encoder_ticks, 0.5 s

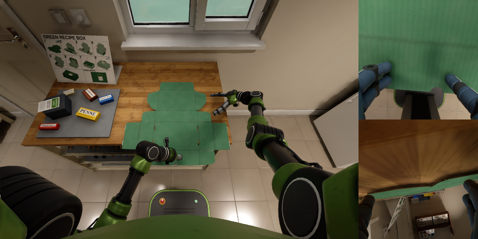R joints 20 37 34 70 -62 155, 672 -221 853, -5 87 -50, -100 0 9, 126, tips 0 -75 146, 12 74 147, -12 74 147. L joints -24 -22 121 34 -76 109, 330 53 832, 14 0 -99, -1 -100 0, 79, tips 0 49 146, 12 -47 147, -12 -47 147. Torso joints 658. Base. Head 0 60. Camera 100 -1 1647, 50 0 -87, 0 -100 0
2276,2466,2433,2844,1340,3806,126,0,-75,146,12,74,147,-12,74,147,1774,1797,3425,2435,1178,3290,79,0,49,146,12,-47,147,-12,-47,147,658,0,0,2048,2047,2730

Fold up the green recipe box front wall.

2275,2467,2431,2844,1341,3805,126,0,-75,146,12,74,147,-12,73,147,1778,1800,3370,2444,1219,3256,80,0,49,146,12,-47,147,-12,-47,148,658,0,0,2048,2046,2730
